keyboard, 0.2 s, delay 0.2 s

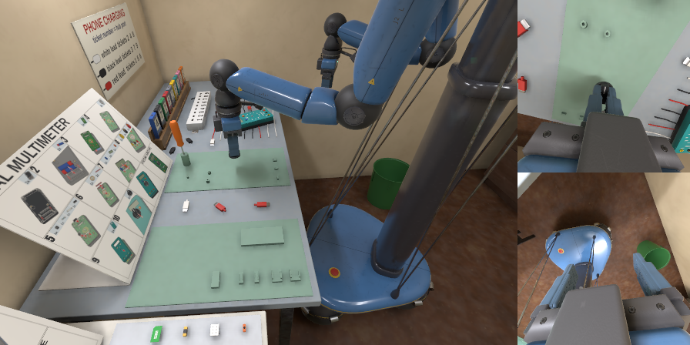R 253 410 975, 0 100 0, 35 0 93, 94. L -93 440 624, -1 100 0, -20 0 98, 11. Base. Camera 509, -3 65 76, 100 4 0

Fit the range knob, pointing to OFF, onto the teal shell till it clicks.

L> d9 w56 q3 x4
